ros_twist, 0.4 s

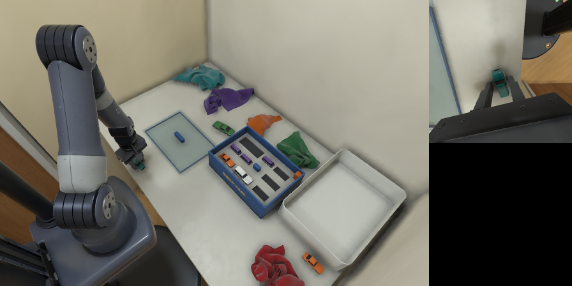R 254 233 824, 0 0 -100, -96 -27 0, 35. Base. Camera 150 -399 1690, 38 47 -80, 78 -63 -1

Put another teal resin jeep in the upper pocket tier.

twist: {linear: {x: 0.001, y: -0.002, z: -0.008}, angular: {x: 0.00, y: 0.00, z: -0.02}}
gripper: {position: 0.000}
cmd_vel: {linear: {x: 0.000, y: 0.000}, angular: {z: 0.000}}
